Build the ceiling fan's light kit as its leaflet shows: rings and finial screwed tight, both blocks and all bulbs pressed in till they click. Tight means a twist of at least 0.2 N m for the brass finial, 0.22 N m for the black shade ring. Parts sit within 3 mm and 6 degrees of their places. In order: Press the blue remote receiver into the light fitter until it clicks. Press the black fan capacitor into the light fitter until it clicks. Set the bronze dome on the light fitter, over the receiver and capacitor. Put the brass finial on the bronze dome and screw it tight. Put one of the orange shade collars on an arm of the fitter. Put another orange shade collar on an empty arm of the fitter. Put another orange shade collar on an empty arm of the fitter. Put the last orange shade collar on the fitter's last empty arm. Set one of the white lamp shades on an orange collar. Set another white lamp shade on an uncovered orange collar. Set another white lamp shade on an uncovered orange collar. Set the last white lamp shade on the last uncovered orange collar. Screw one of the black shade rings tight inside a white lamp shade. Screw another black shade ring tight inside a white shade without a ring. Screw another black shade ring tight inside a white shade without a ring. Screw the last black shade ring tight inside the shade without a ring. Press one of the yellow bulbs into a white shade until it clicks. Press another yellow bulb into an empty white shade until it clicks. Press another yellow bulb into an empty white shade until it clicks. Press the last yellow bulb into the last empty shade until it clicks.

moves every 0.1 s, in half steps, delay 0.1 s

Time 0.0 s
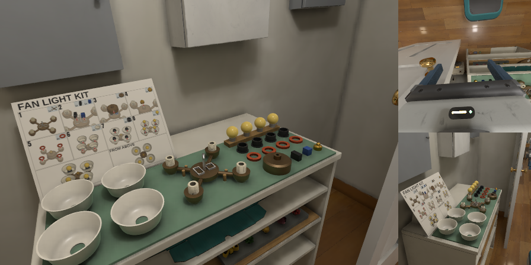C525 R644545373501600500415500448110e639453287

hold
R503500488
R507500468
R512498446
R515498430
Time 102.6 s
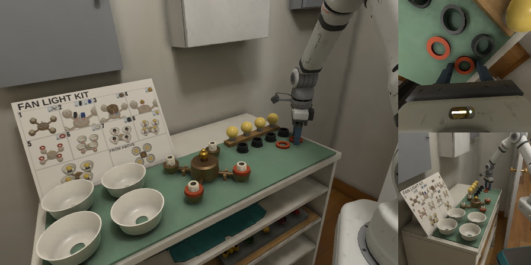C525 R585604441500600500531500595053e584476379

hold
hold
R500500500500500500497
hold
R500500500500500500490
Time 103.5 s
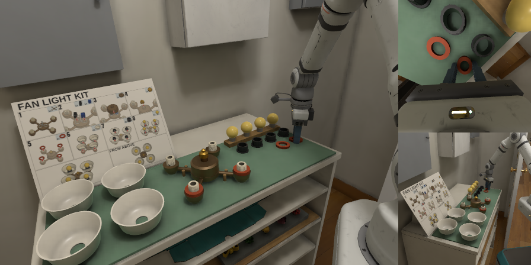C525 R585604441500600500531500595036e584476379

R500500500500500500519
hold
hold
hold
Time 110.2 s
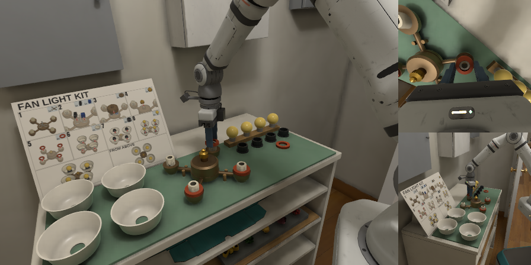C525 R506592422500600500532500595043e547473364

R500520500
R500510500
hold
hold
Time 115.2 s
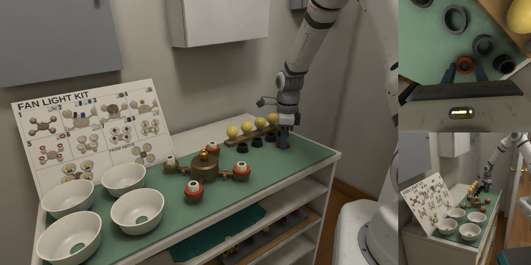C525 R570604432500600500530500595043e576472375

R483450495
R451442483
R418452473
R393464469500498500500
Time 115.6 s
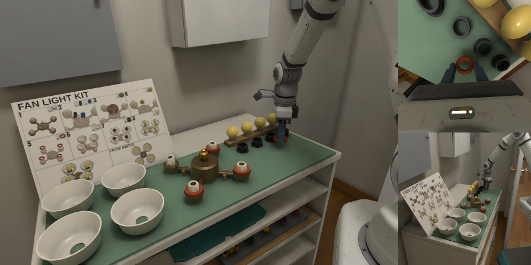C525 R565596431500600500530500595043e574468369

R388476467
R387480464
R384482465499498502500
R382482464
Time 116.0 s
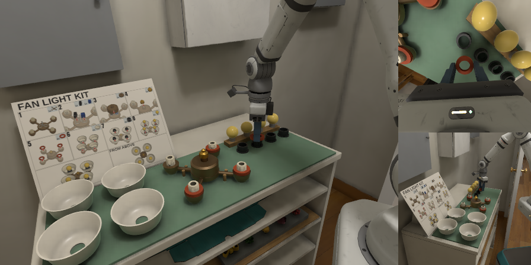C525 R541589424500600501529499596043e565465362

R384482465
R384482465499498502500
R385482463
R385482463
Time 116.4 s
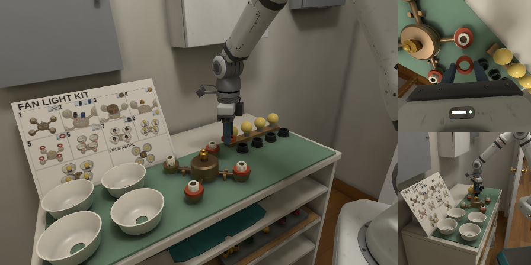C525 R516585416500600501528499596043e554466357

R384482465
R386482466499498502500
R389486465
R394498467500498500500
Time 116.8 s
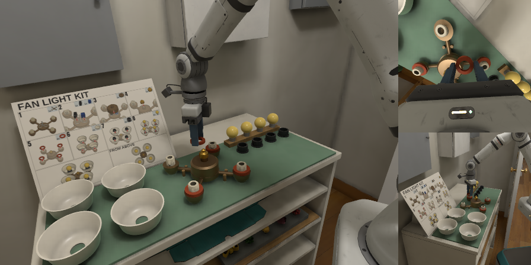C525 R491582409500600500527500596043e544468354

R406514470
R443524482
R478526495
R497520501499500502500
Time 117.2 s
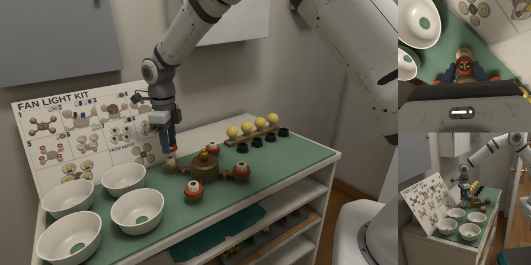C525 R472584403501600501526499597043e533474353

R500516500
R500510500
R500506500
hold
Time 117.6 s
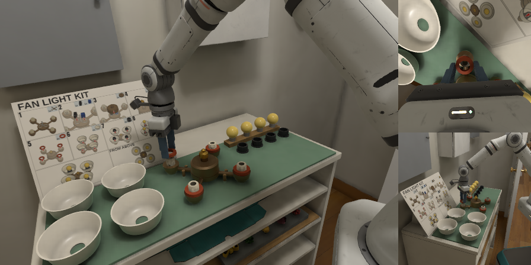C525 R472587403500600500526500597043e531476355

hold
R503500499
hold
R500500500
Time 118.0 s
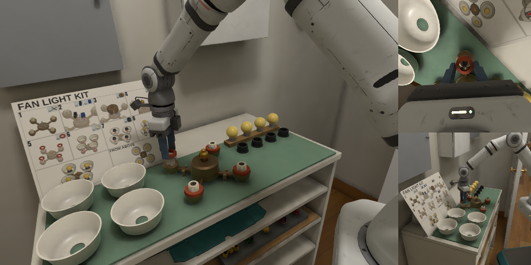C525 R472588403500600500526500597043e531476355

hold
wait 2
R502504501
R501510503
R501516503
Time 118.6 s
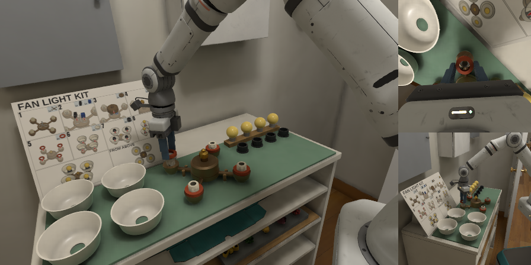C525 R472589403500600500526500597043e531476355

R500518500
R500522500
R500526500
R500526500
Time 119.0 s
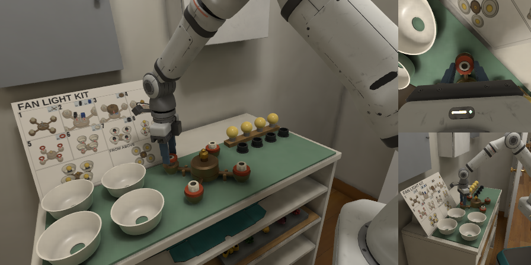C525 R472593403500600500526500597043e530478356

R500520500
R500510500
hold
R500500500502500501505
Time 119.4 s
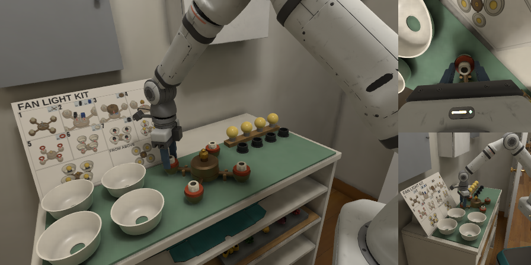C525 R472596403500600500526500597046e528480357

hold
hold
hold
hold
R500500500499500502513
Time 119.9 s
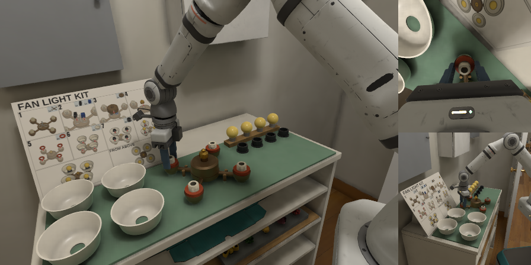C525 R472596403500600501526499597047e528479357

hold
hold
hold
hold
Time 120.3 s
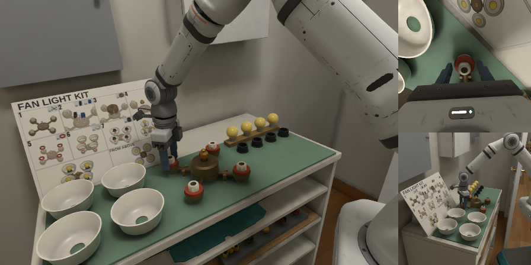C525 R472597403499600501526500597060e529479357

hold
R500472500500500500460
R496444494500496500500
R473436471505478504500
R445446446508458508500
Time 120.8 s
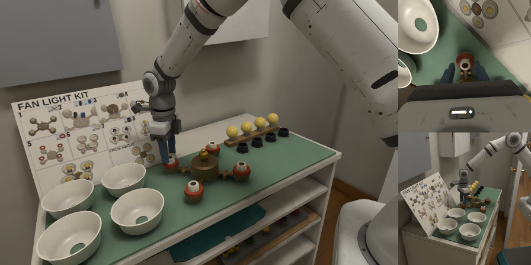C525 R471589402498600501523499597043e530477355

R421466425513444510500
R411482414517436512500
R409490408519434512500
R407492407519432511500
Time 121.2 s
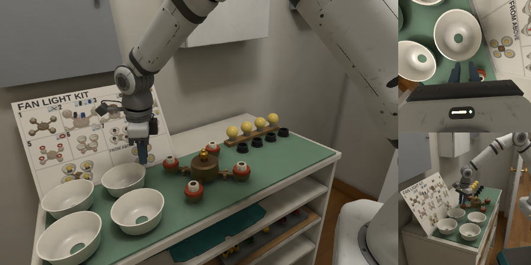C525 R454582386489599509481489597020e529473345

R406492409523432508500
R408494410524434506500
R415498415524440506500
R425504426522446505500
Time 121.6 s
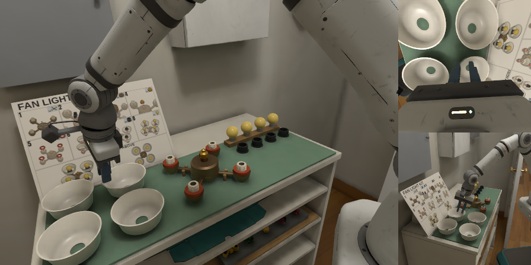C525 R434581366477596517438472573020e522474334

R450520450515464505500
R476530474507482503500
R494524493
R498510499
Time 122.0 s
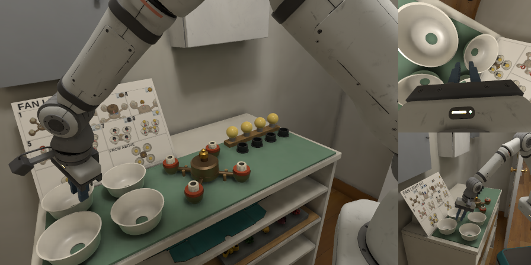C525 R425586357471594520423465554020e516478328

R500502500
hold
hold
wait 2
R496516505502500501500
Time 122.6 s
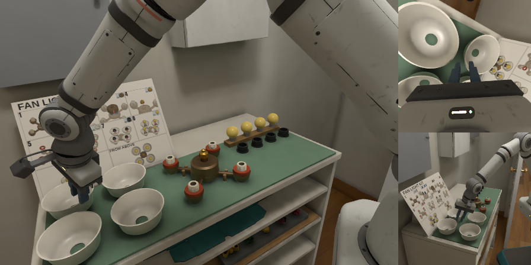C525 R424586357471593520424465554020e516478328

R489530510
R486536512
R487534510
R491530507
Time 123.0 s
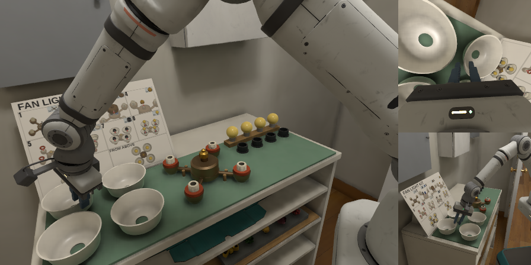C525 R422592359471593521424464554020e513481329

R491526505
R497516503
hold
hold
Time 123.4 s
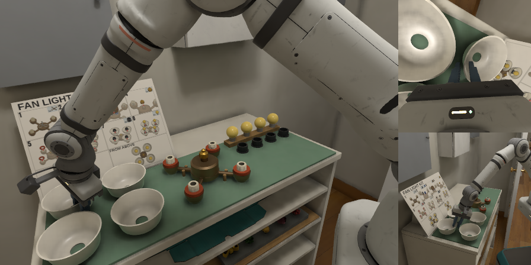C525 R421597360471593521424464554020e509485330

hold
R500500500500500500480
hold
hold
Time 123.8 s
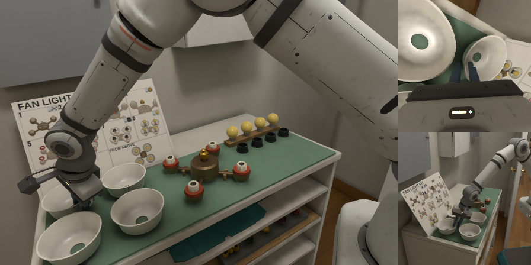C525 R421597360471593521424464554013e509485330

hold
hold
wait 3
R502472501
R508442506
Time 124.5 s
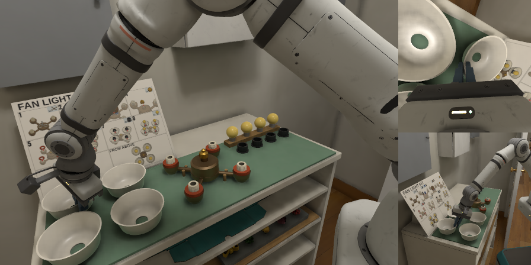C525 R421597360471593521424464554005e509485330

R531420520500494500500
R557420535501488498500
R578438551499484497500
R593462562499482497500
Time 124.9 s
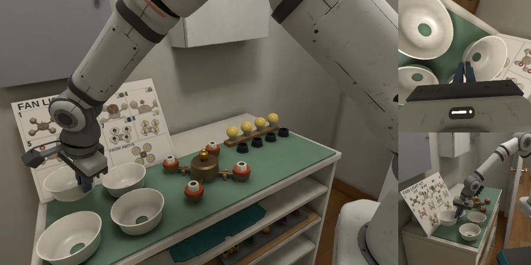C525 R427583364470593520421464550005e519476331

R601482568501480498500
R603490569501478498500
R605492569499478497500
R604492571501478498500
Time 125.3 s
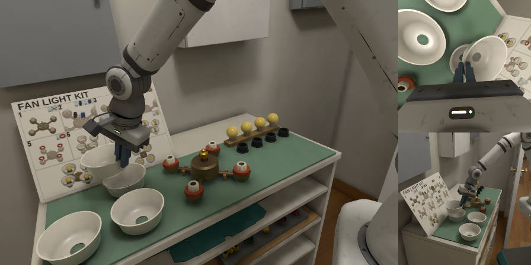C525 R448577378469594514414465538005e534467337

R605492569501478498500
R606492568500478500500
R605494569500478500500
R605494569501478498500
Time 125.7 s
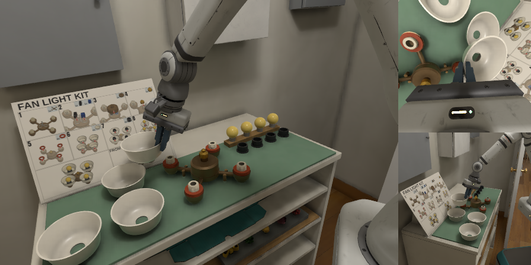C525 R471576393467594509409466524005e547462342

R603494569501478498500
R603494569502478501500
R605494569502478501500
R606494568500478500500
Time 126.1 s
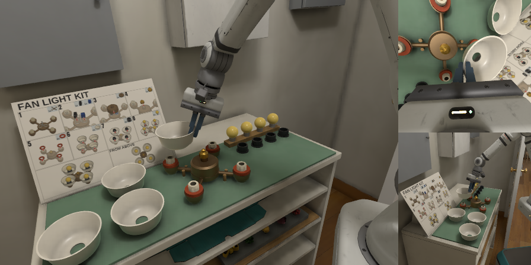C525 R494574407465594503407465509005e557461348

R600500565500478500500
R589512560502480501500
R557520540502488501500
R525524517500494500500
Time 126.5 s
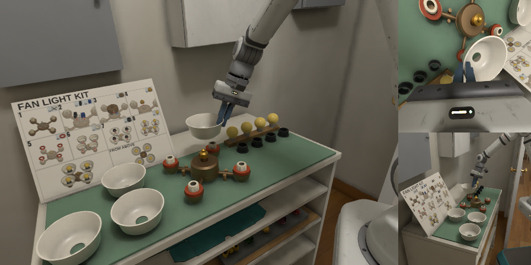C525 R515575421464593498407464494005e565462356

R506522502
R500516500
R500510500
R500506500
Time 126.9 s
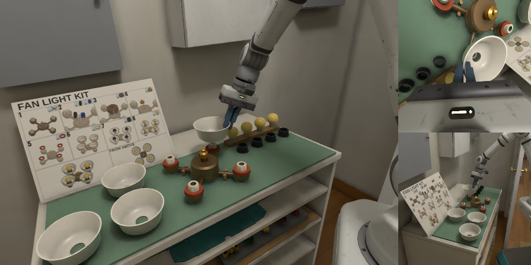C525 R519579423464593497407464491005e565464359

R500504500
hold
hold
hold
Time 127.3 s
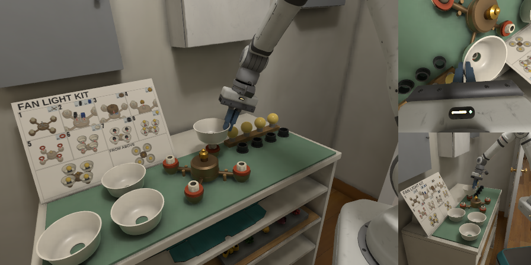C525 R518580423464593497407464491005e565464360

hold
R499508497
R499516497499500497500
R499514497
R498508499500500500500
R500512500
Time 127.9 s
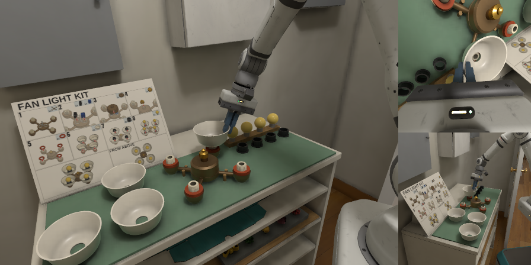C525 R518583423466594496407465491005e564465361

R502518501
R500522500
R500518500
R500510500
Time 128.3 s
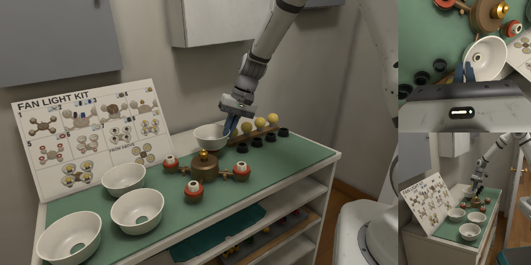C525 R518586423465594496407465491005e563466363

hold
hold
R500502500500500500515
hold
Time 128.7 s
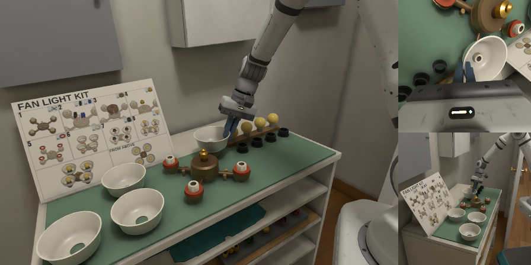C525 R518588423465594496407465491005e563467364

hold
hold
hold
hold
R508474501
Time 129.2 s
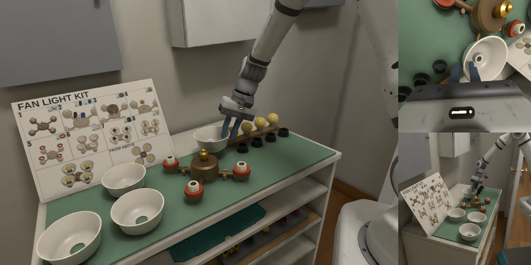C525 R518588423465594496407465491020e563467364

R512448498
R490428487
R459428474500496500500
R426452459500494500500
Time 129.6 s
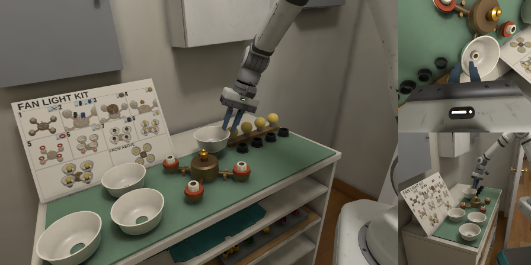C525 R519578422465593496407465491020e565463358

R405480448500492500500
R394502443500492500500
R393514441500492500500
R395518441499492502500
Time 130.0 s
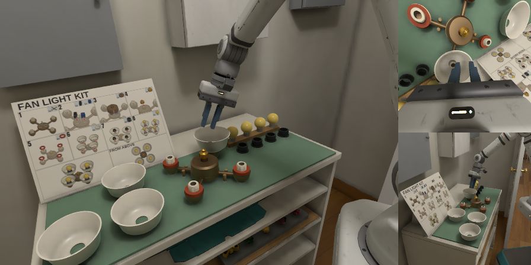C525 R500573412466594495407465486020e559462352

R395520441499492502500
R393520441499492502500
R395520441499490502500
R400524444499492502500
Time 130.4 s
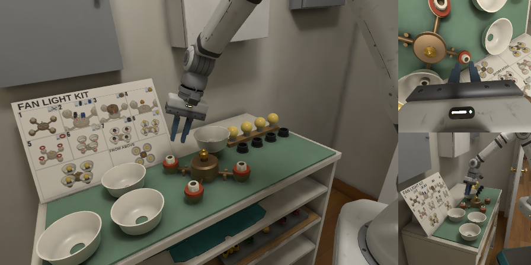C525 R477577399466594493408465481020e547465350

R412530451499494502500
R442536468499496502500
R471536485
R491524496
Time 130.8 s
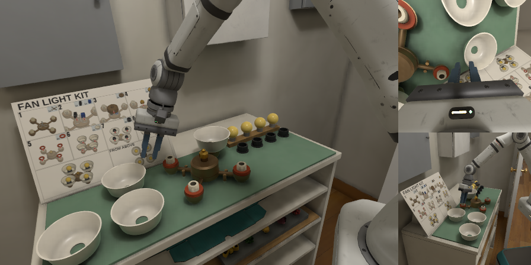C525 R459583389466594491409465476020e536470350

R499512497
R503504499
hold
hold
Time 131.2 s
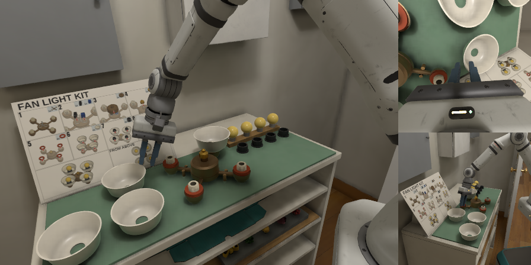C525 R458586389465593491410464476020e534472350

hold
hold
R492522499500498500500
R483544495
R481552494500498500500
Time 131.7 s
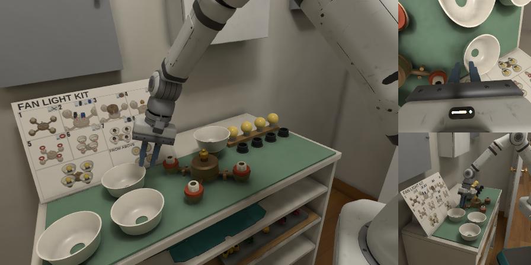C525 R457590388465593490410464476020e533473351

R485542495
R491524496
hold
hold
